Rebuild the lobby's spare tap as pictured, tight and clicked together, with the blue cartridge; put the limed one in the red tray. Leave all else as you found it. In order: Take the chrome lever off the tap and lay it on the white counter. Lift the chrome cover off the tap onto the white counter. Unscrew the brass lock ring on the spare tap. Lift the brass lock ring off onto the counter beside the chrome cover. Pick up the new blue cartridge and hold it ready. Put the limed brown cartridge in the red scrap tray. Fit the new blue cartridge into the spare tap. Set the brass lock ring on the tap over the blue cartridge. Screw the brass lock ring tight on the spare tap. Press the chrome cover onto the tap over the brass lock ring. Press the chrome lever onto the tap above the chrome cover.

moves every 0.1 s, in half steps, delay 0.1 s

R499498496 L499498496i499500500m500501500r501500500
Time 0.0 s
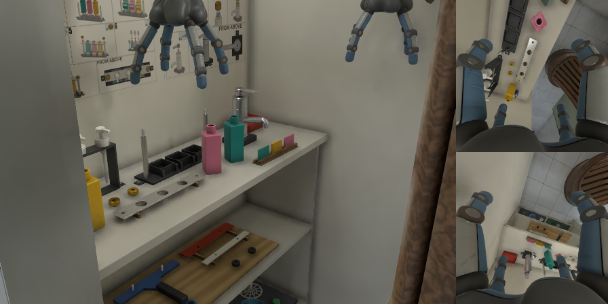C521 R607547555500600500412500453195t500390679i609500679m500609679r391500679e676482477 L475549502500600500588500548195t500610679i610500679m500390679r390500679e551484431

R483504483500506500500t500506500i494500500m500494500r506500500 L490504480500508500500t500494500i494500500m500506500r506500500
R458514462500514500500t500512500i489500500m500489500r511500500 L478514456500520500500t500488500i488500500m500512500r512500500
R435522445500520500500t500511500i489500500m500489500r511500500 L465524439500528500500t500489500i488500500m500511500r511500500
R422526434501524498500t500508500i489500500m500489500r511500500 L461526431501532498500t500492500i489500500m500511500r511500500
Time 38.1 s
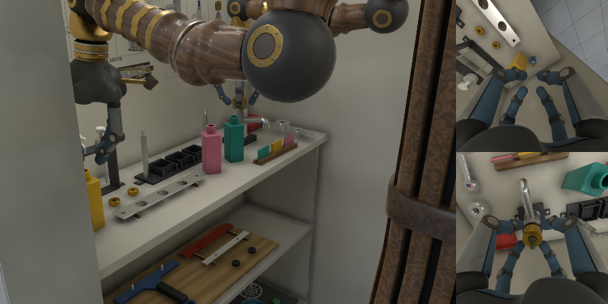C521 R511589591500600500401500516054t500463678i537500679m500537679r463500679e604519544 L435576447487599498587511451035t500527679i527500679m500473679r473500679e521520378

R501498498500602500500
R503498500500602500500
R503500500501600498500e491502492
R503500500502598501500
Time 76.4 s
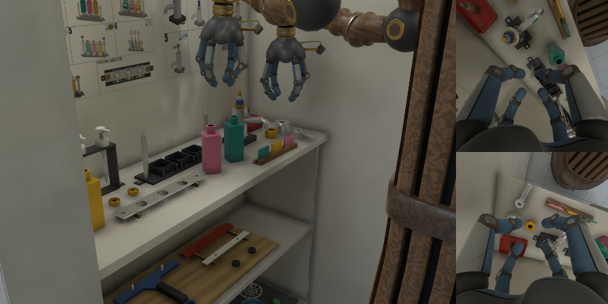C521 R546588598502600500408501461062t500459678i541500679m500541679r458500679e607526514 L494567567494600503588507452046t500532679i533500679m500467679r467499679e543511471

R466588518503534503500 L434496407495500496500
R479580509502526501500 L434498407497500495500e477518465
R493564502500516503500 L435498410497498495500e479514469
R500536497 L442500417497498495500e478512473
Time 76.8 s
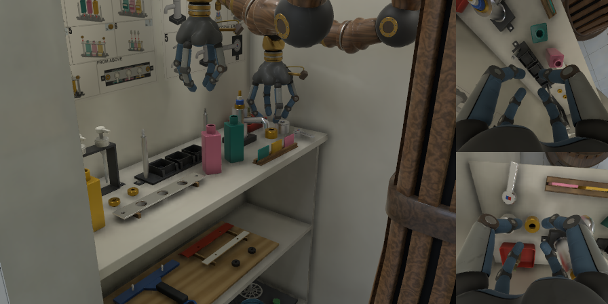C521 R538607602502600500401501484062t500459678i541500679m500541679r458500679e606525524 L480566548498600502588503452046t500532679i533500679m500467679r467499679e538517461

R500508497503502503500 L453500431e481508479
L474500460498500499500
R503498497
hold
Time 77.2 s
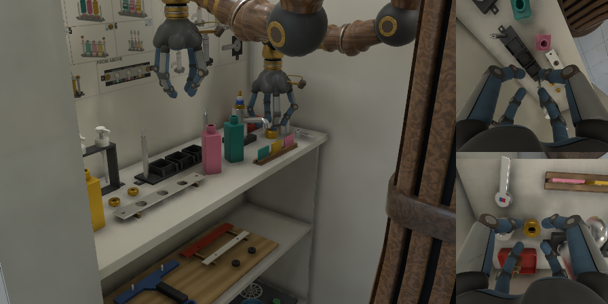C521 R538611602500600500401500487062t500459678i541500679m500541679r458500679e606525524 L470566534500600501588500452046t500532679i533500679m500467679r467499679e534519454

hold
hold
hold
R500496494 L500498494
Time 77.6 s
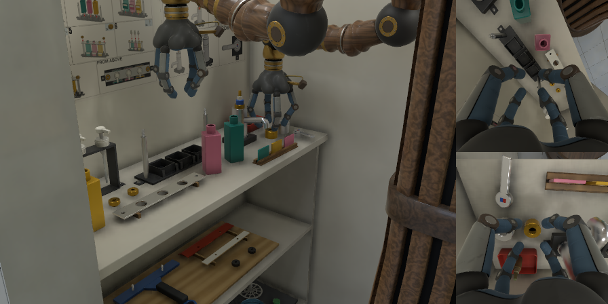C521 R538612602500600500401500487062t500459678i541500679m500541679r458500679e606525524 L470567534500600500588500452046t500532679i533500679m500467679r467499679e534519455

hold
hold
hold
R501510498t500502500i496500499m500498500r503500500
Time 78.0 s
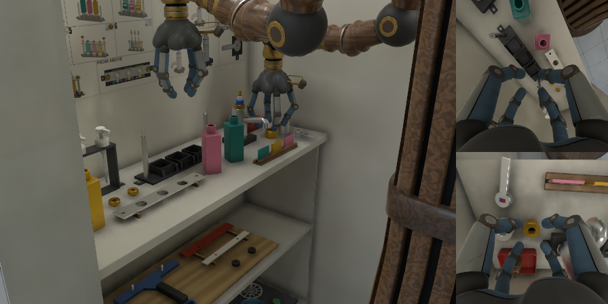C521 R538611602500600500401500487062t500459678i541500679m500541679r458500679e606525524 L470566534500600500588500452046t500532679i533500679m500467679r467499679e534519455

R503522497t500504500i494500499m500496500r505500500
R501528496t500504500i495500500m500496500r505500500
R500526497t500504500i496500500m500496500r505500500
R500520497t500504500i496500500m500496500r505500500
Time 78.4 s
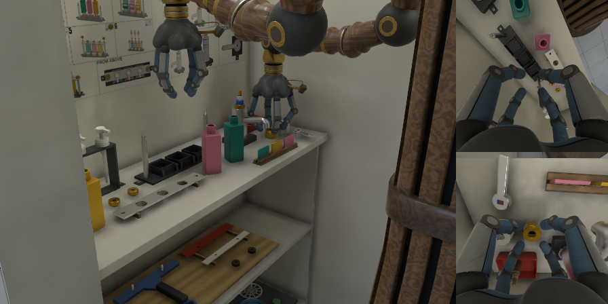C521 R538616602500600500401500487055t500463678i536500679m500538679r462500679e606525524 L470566534500600500588500452046t500532679i533500679m500467679r467499679e534519455

R501512498t500504500i495500500m500496500r505500500
Rt500504500i495500500m500496500r505500500
R500500497t500504500i495500500m500496500r505500500
Rt500504500i495500500m500495500r505500500
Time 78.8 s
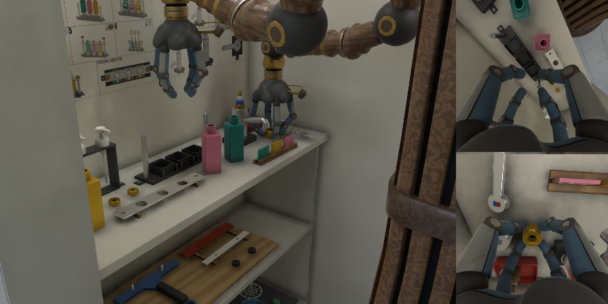C521 R538619602500600500401500487047t500467678i532500679m500534679r467500679e606525525 L470566534500600500588500452046t500532679i533500679m500467679r467499679e534519455

Rt500504500i495500500m500495500r506500500
Rt500504500i500500499m500495500r500500499
Rt500505497i490500495m500491496r511500495
R501494496t500517490i472500484m500474485r529500484
R500466497500494500500t500528482i458500472m500460472r543500471
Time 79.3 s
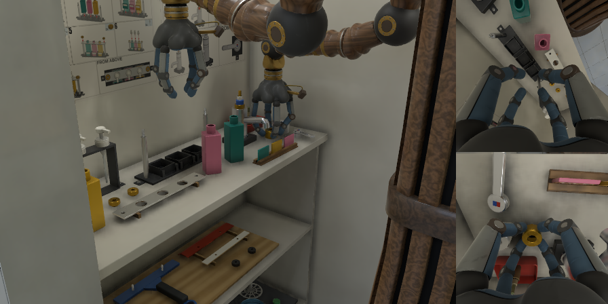C521 R538619602500600500401500487038t500472679i529500679m500529679r471500679e606525525 L470566534500600500588500452046t500532679i533500679m500467679r467499679e534519455

R498436496500486500500t500530481i455500468m500457469r545500467
R492410494500476500500
R485396490500468500500
R475392489498466499500r544500468e500496521
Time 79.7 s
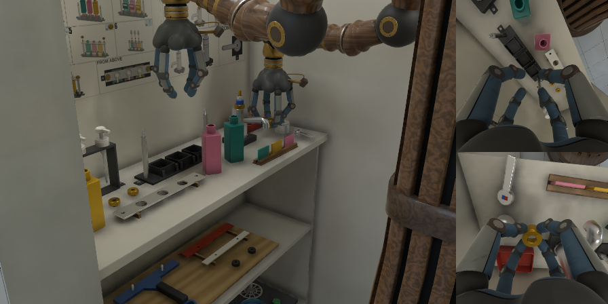C521 R537607601500600501403500477034t500473677i527500678m501527678r473500678e606525523 L470566534500600500588500452046t500532679i533500679m500467679r467499679e534519455

R466394484498466499500e499494536
R457398482498466499500
R447404479500466500500
R437412472500466500500
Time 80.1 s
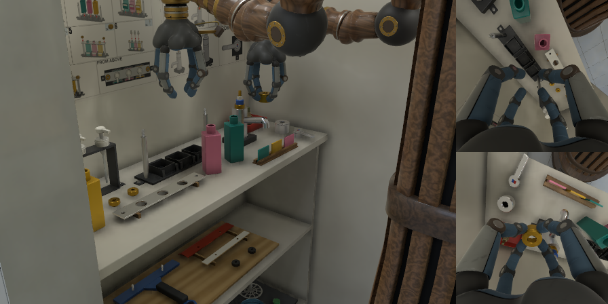C521 R530585599500600500412500453034t500473677i527500678m501527678r473500678e606524526 L470566534500600500588500452046t500532679i533500679m500467679r467499679e534519455

R429424469498466499500
R432452471498472499500
R440484475500478500500
R462516483499482502500
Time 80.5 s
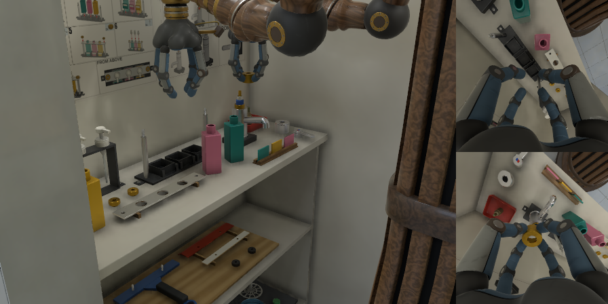C521 R516570593501600501426501433034t500473677i527500678m501527678r473500678e601521537 L470566534500600500588500452046t500532679i533500679m500467679r467499679e534519455

R483532489499488502500
R497524495499494502500
hold
R501498498502500501500
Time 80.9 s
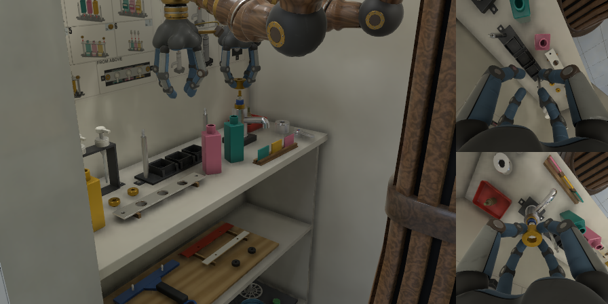C521 R510574591500600500432500426034t500473677i527500678m501527678r473500678e600521539 L470566534500600500588500452046t500532679i533500679m500467679r467499679e534519454

hold
hold
R500512497
R500528497
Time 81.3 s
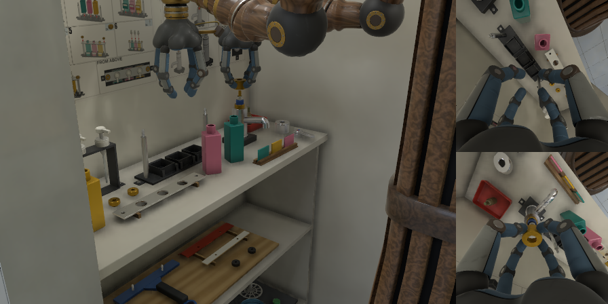C521 R511575591500600500433500426034t500473677i527500678m501527678r473500678e600521539 L470566534500600500588500452046t500532679i533500679m500467679r467499679e534519455

R503540497
R503546497
R501542496
R501532496
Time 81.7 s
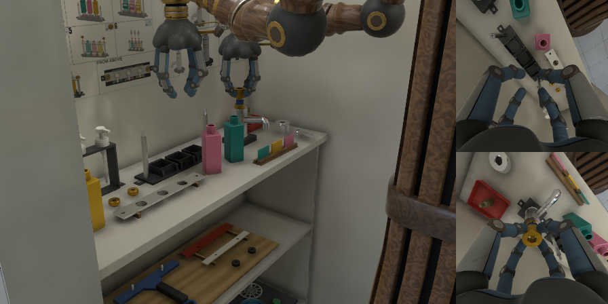C521 R511583591500600500432500426034t500473677i527500678m501527678r473500678e600521537 L470566534500600500588500452046t500532679i533500679m500467679r467499679e534519455

R500522497i456501468m499457469r544499468
R500514497
hold
hold
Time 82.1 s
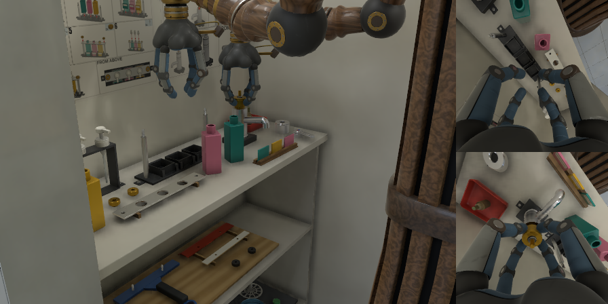C521 R511589591500600500432500426034t500473677i527500678m500527678r473500678e600521537 L470566534500600500588500452046t500532679i533500679m500467679r467499679e534519455

R500502497500512500500
R500502497500526500500
R500500497500542500500
R500500497500560500500
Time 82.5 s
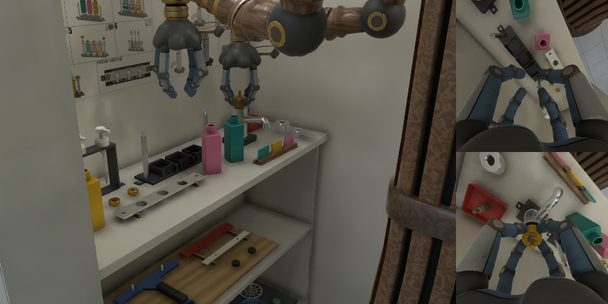C521 R511589591500600500426500433034t500473677i527500678m500527678r473500678e600521536 L470566534500600500588500452046t500532679i533500679m500467679r467499679e534519455

R500500497500578500500
R500500497500592500500
R500500497500598500500e494500500
R498500496500600500500
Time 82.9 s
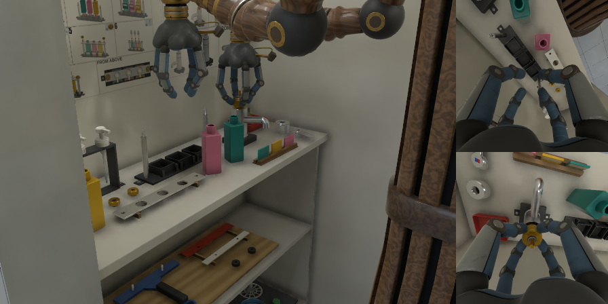C521 R511589591500600500402500482034t500473677i527500678m501527678r473500678e598522534 L470566534500600500588500452046t500532679i533500679m500467679r467499679e534519455

R498500496500600500500
R500500497500600500500
R498500499502598501500
R498500499502598501500
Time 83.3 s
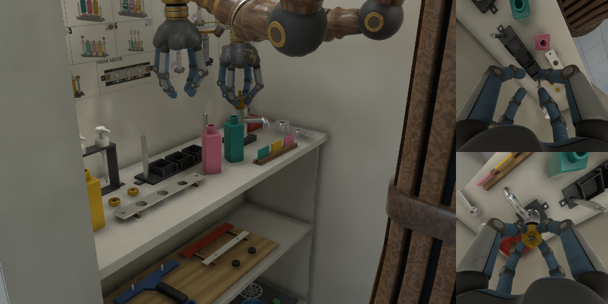C521 R511589591500600500415500553034t500473677i527500678m500527678r473500678e597522533 L470566534500600500588500452046t500532679i533500679m500467679r467499679e534519455

R498500499500600500500
R498500499500600500500
R498500499500598500500
R498498499502598501500
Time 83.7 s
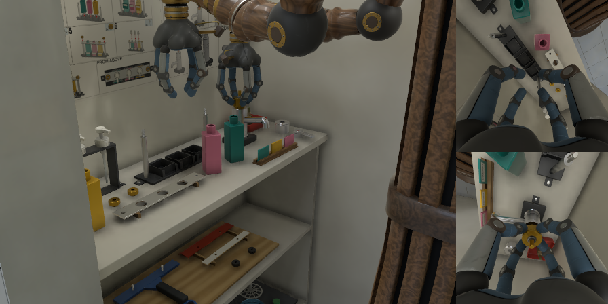C521 R511589591500600500465500594034t500473677i527500678m500527678r473500678e596522531 L470566534500600500588500452046t500532679i533500679m500467679r467499679e534519455

R498498499502600501500
R498498499500600500500
R500498500500598500500e495496506
R500498500502598501500
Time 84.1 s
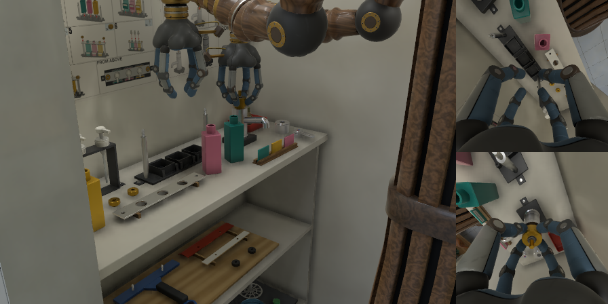C521 R510589591500600499546500589034t500473677i527500678m500527678r473500678e595522530 L470566534500600500588500452046t500532679i533500679m500467679r467499679e534519455

R500498500502600501500
R500498500500600500500
R500498500500600500500
R500498500502586501500
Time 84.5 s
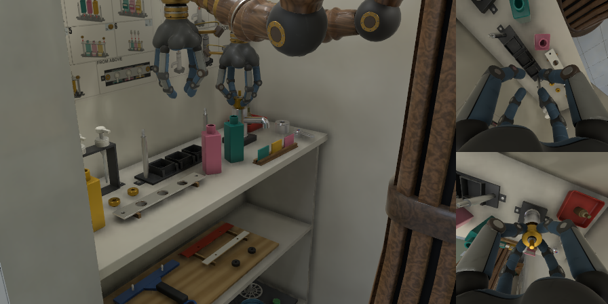C521 R510589591500600499590500543034t500473677i527500678m500527678r473500678e594522529 L470566534500600500588500452046t500532679i533500679m500467679r467499679e534519455

R500498500503550500500
hold
R500498500500502500500
hold
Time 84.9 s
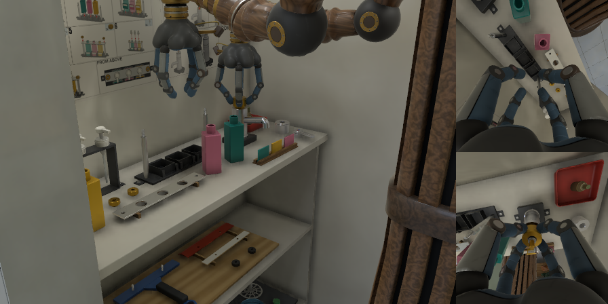C521 R510589591500600500600500495034t500473677i527500678m500527678r473500678e594522528 L470566534500600500588500452046t500532679i533500679m500467679r467499679e534519455

hold
R500498500500498500500t500520489i470500482m500470482r531499482
R500498500500496500500t500505498i492500497m500492497r508500497
R500498500502494501500t500499500i501500500m500501500r499500500
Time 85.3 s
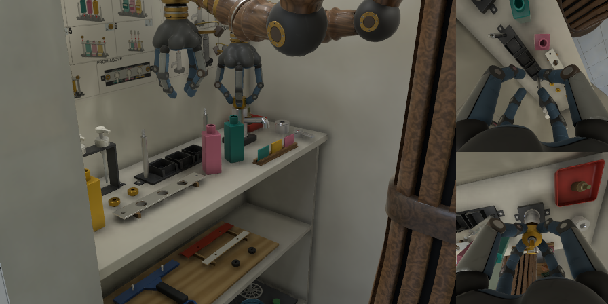C521 R510589591500600499600500495035t500473677i527500678m500528678r473500678e594522528 L470566534500600500588500452046t500532679i533500679m500467679r467499679e534519455

R501498498502492501500t500499500i501500500
R500500497500484500500t500498499i502499499m501501499r500500499
R500500497500474500500t500498499i502499499m501501499r499500499
R501498498500458500500t500494500i507499500m501505500r494501500
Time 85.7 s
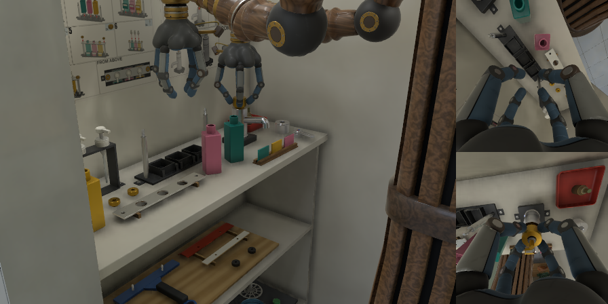C521 R510589591500600499600500503040t500471678i529501678m499530678r470499679e594522528 L470566534500600500588500452046t500532679i533500679m500467679r467499679e534519455

R503498497501440498500t500494501i507500501m501506500r493501500
R501498496501424498500m501506501
R501498496500412500500t500498501m500503501r498500500
R500496497500406500500
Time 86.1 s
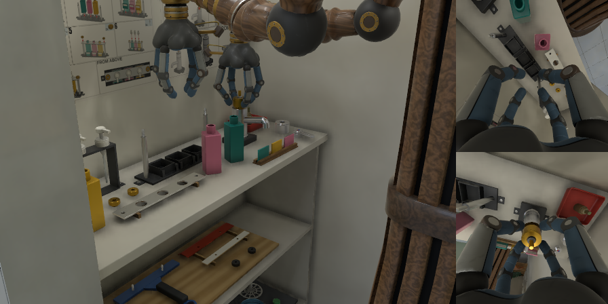C521 R511589591501600500589500545052t500465678i536500678m500536678r464500678e594522529 L470566534500600500588500452046t500532679i533500679m500467679r467499679e534519455

R500498497500404500500e505498515
R500498497500406500500
R501498498500406500500
R500498497500406500500
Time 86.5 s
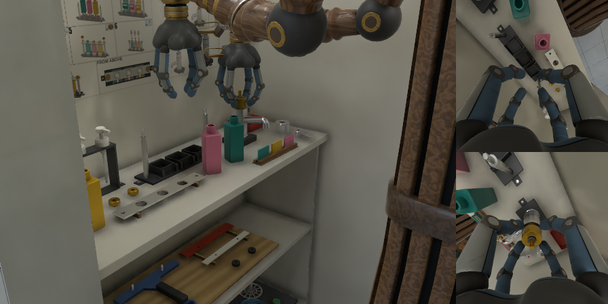C521 R510589591500600500538500592054t500464679i536500679m500537679r463500679e595522530 L470566534500600500588500452046t500532679i533500679m500467679r467499679e534519455

R503498497500406500500
R501498496500404500500
R500498497500404500500
R500498497500406500500
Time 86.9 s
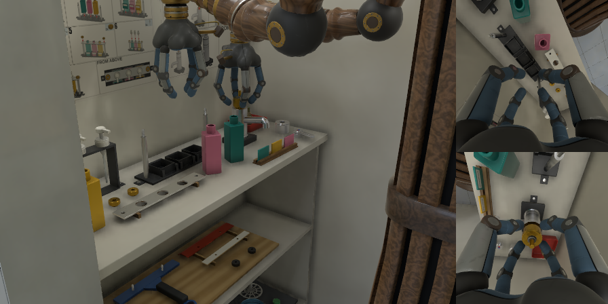C521 R511589591500600500476500597054t500464679i536500679m500537679r463500679e596522531 L470566534500600500588500452046t500532679i533500679m500467679r467499679e534519455

R501498498500404500500
R501498498500402500500e504496520
R500498497501402498500
R501498498501402498500
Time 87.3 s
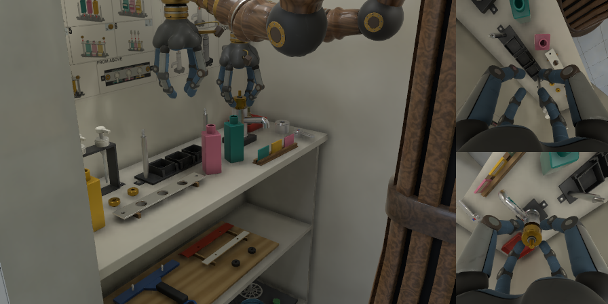C521 R510589591500600500412500548054t500464679i536500679m500537679r463500679e598522533 L470566534500600500588500452046t500532679i533500679m500467679r467499679e534519455

R500498497500400500500
R500498497500400500500
R501498496500402500500
R501498496500402500500
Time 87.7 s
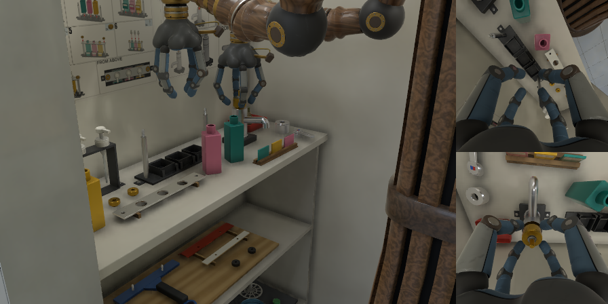C521 R510589591500600500403500475054t500464679i536500679m500537679r463500679e599522535 L470566534500600500588500452046t500532679i533500679m500467679r467499679e534519455

R501498498500402500500e506494524
R501498498500400500500
R501498498500400500500
R500498494500402500500
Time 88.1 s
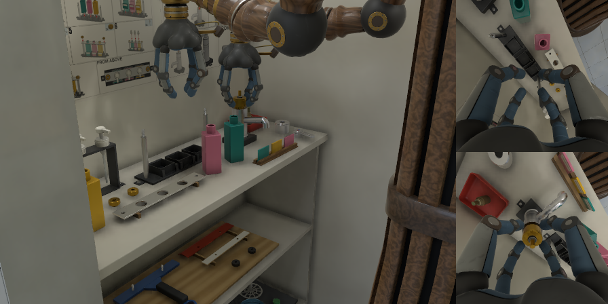C521 R511589592500600500447500416054t500464679i536500679m500537679r463500679e601521538 L470566534500600500588500452046t500532679i533500679m500467679r467499679e534519455

R501498496500402500500
R501496498500400500500e511490530
R501496498500400500500
R500498497500398500500
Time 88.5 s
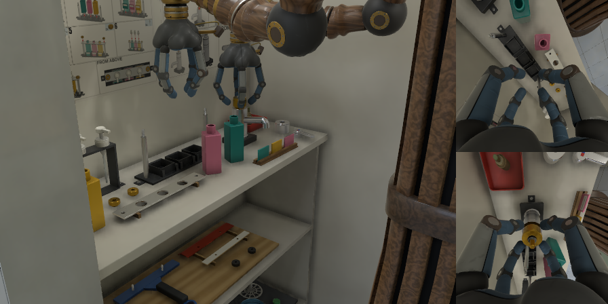C521 R510589591500600500519500402054t500464679i536500679m500537679r463500679e603520542 L470566534500600500588500452046t500532679i533500679m500467679r467499679e534519455

R501498496500414500500
R501498496500454500500
hold
hold
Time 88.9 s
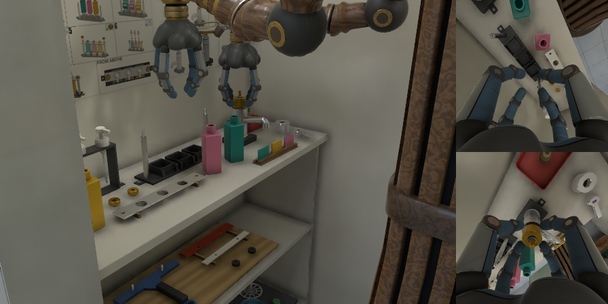C521 R511589591500600500569500428054t500464679i536500679m500537679r463500679e605519546 L470566534500600500588500452046t500532679i533500679m500467679r467499679e534519455

Rt500501500i499500500m500498500r501500500
R500498497500504500500t500505500i496500500m500495500r504500500
R501498498500506500500m500495500
R501498498502506501500t500505500i495500500m500495500r504500500
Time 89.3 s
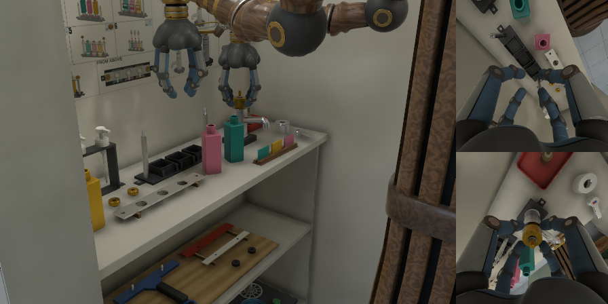C521 R510589591500600500570500428050t500465679i535500679m500535679r464500679e605519546 L470566534500600500588500452046t500532679i533500679m500467679r467499679e534519455

R501498496502508501500t500505500i495500500m500495500r504500500
R501498496500510500500t500505500i495500500m500495500r504500500
R501498498500518500500t500502500i495500500m500494500r504500500
R501498498500530500500t500499500i501500500m500499500r505500501
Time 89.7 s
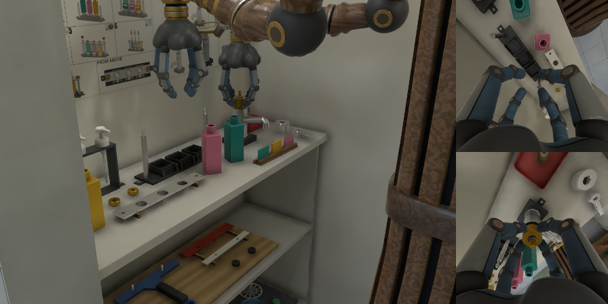C521 R510589591500600500566500425040t500471679i530500679m500530679r469500679e605519545 L470566534500600500588500452046t500532679i533500679m500467679r467499679e534519455

R501498496500548500500t500502499i498500499m500497498r501500499
R500500497500566500500t500514493i481500490m500479489r518500490
R500500497500584500500t500525486i466501480m499465479r532499480
R500498497501596498500t500533479i455501468m499454467r543499469
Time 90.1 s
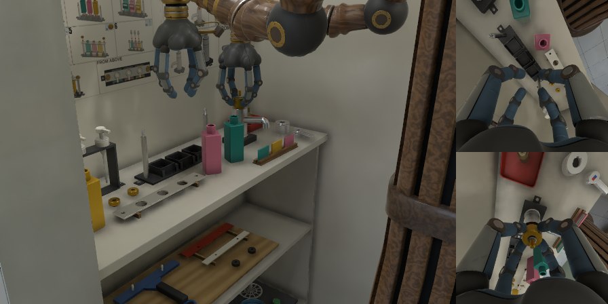C521 R511589591500600499535500406037t500472679i528499679m501529679r472501678e603520542 L470566534500600500588500452046t500532679i533500679m500467679r467499679e534519455

R500498497501602498500m499454467
R500496497502602501500r542499470
R500496497502600501500
R500496497500598500500
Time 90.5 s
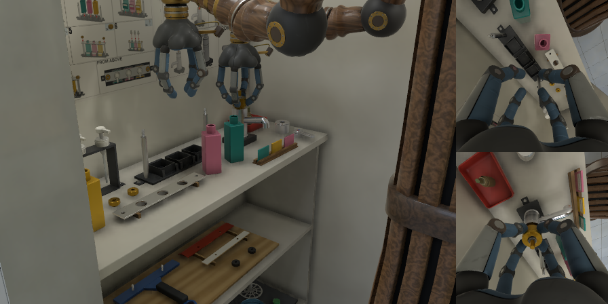C521 R511589591500600500471500404034t500474678i527500678m500528679r473501677e601521538 L470566534500600500588500452046t500532679i533500679m500467679r467499679e534519455

R500496497500598500500e492498501
R500496497501598498500
R500496497501598498500
R500496497502598501500
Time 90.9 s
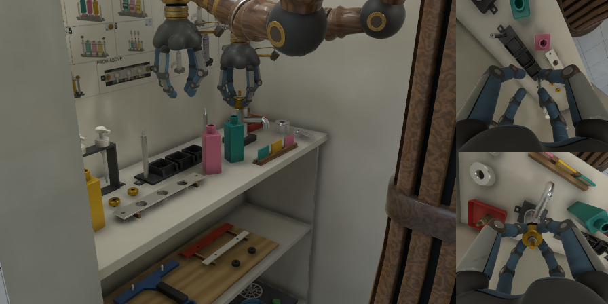C521 R511589591500600500409500458034t500474678i527500678m500528678r473500677e599521535 L470566534500600500588500452046t500532679i533500679m500467679r467499679e534519455

R500496497502596501500
R498496499500596500500
R498496499500598500500
R498496499500598500500
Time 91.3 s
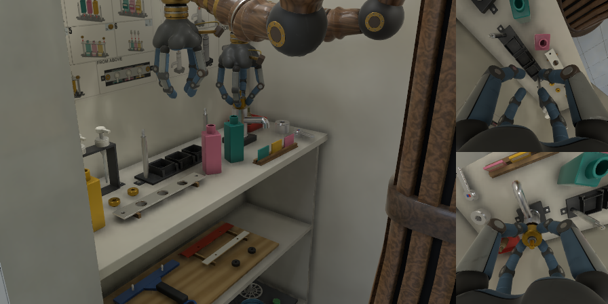C521 R511589591500600500405500530034t500473678i527500678m500527678r473500677e597522533 L470566534500600500588500452046t500532679i533500679m500467679r467499679e534519455

R500496497500598500500
R500496497502598501500
R501496498502598501500
R501496498500596500500
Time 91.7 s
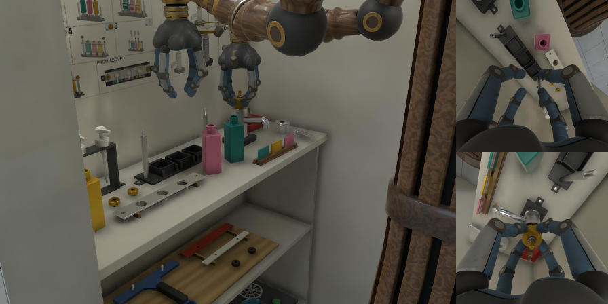C521 R511589591500600500442500582034t500473678i527500678m500527678r473500677e596522531 L470566534500600500588500452046t500532679i533500679m500467679r467499679e534519455

R501496498500596500500e495498509
R500496497500598500500
R501496498500598500500
R501496498500598500500i457499470
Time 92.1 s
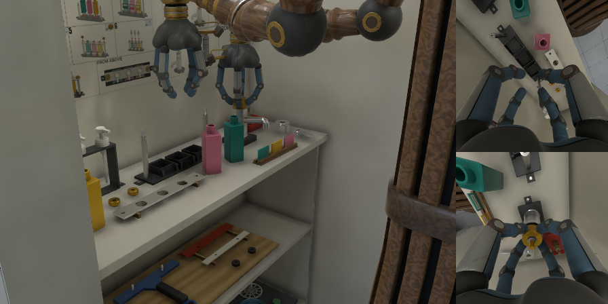C521 R511589591500600500512500599034t500473678i527500678m500527678r473500677e596522531 L470566534500600500588500452046t500532679i533500679m500467679r467499679e534519455

R501496498500598500500
R501496498500598500500
R500496497500596500500
R500496497500596500500
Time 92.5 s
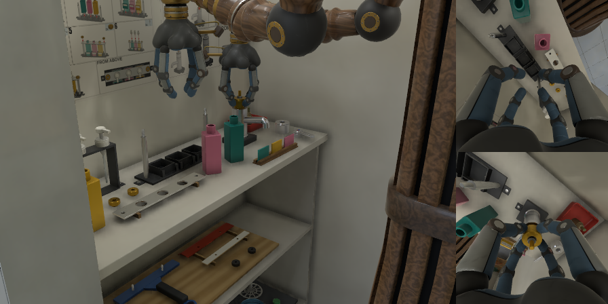C521 R510589591500600499582500557034t500473678i527500678m500527678r473500678e595522529 L470566534500600500588500452046t500532679i533500679m500467679r467499679e534519455

R500496497501594498500
R500496497501562498500
hold
Rt500530481i459499472m501457470r541499472
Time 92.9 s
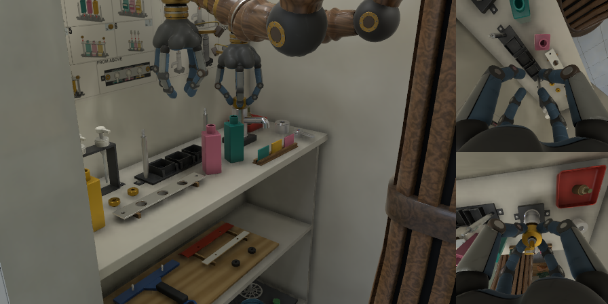C521 R510589591500600500600500498034t500473678i527500678m500527678r473500677e594522528 L470566534500600500588500452046t500532679i533500679m500467679r467499679e534519455

Rt500525486i466499479m501463477r534499479
Rt500519491i474499486m501472485r525499486
R501496498502498501500t500507496i489500495m500489495r510500495
R500496497502496501500t500500499i499500500m500500499r500501500
R500498497500494500500t500499500i501500500m500501500r499500500
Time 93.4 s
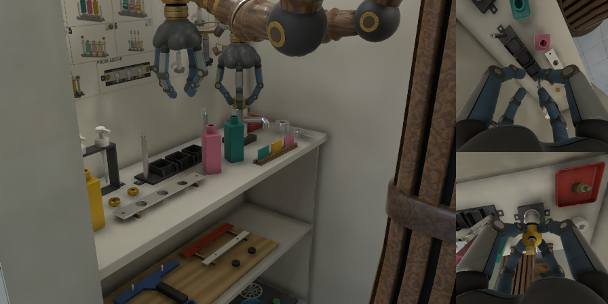C521 R511589591500600500600500498036t500473679i527500678m500528679r472500678e594523528 L470566534500600500588500452046t500532679i533500679m500467679r467499679e534519455

R500498497500492500500t500499500i501500500m500501500
R501498496500484500500t500498499i502499499m501501499r499500499
R503498497500476500500t500495499i505499499m501505499r496500499
R501498498500460500500t500494500i508499499m501507499r493500500
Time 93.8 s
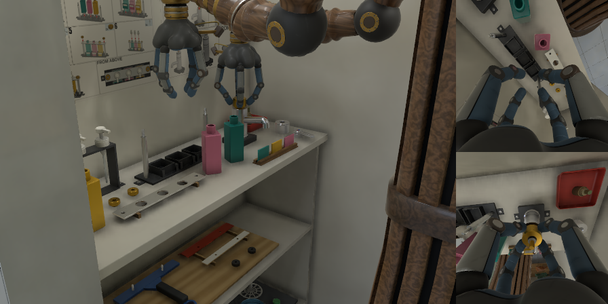C521 R510589591500600500600500505041t500470678i530500679m499531679r470500678e594523528 L470566534500600500588500452046t500532679i533500679m500467679r467499679e534519455

R500498497500442500500t500495501i506500500m500506500r495500501
R500498497500424500500i503500501m500503501
R503498497500412500500r499500501
R503498497500406500500e503498515
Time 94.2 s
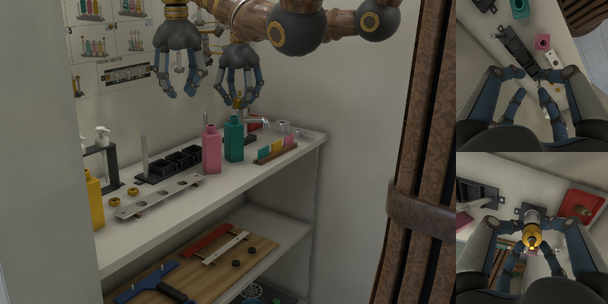C521 R510589591500600500589500546053t500464678i536500678m500537679r464500678e594523529 L470566534500600500588500452046t500532679i533500679m500467679r467499679e534519455

R500498497500406500500t500499500
R501498498500406500500
R501498498500406500500
R500498497500406500500
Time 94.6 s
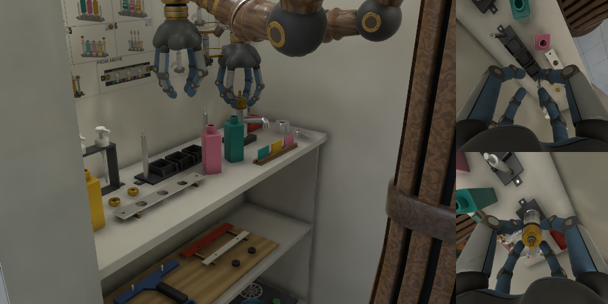C521 R511589591500600500537500593054t500463679i537500679m500537679r463500679e595522530 L470566534500600500588500452046t500532679i533500679m500467679r467499679e534519455

R500498497500406500500
R500498497500404500500
R500498497500404500500
R501498498501406498500
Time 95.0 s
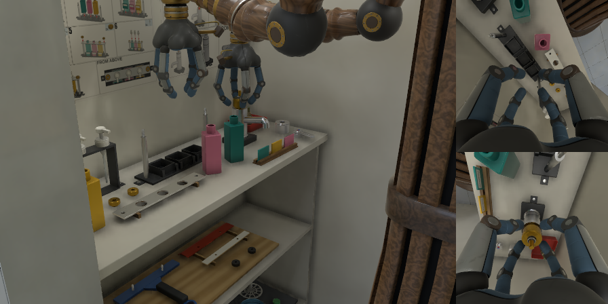C521 R510589591500600500466500594054t500463679i537500679m500537679r463500679e596522531 L470566534500600500588500452046t500532679i533500679m500467679r467499679e534519455

R501498498501404498500e504496517
R500498497500402500500
R501498498500402500500
R501498496500402500500
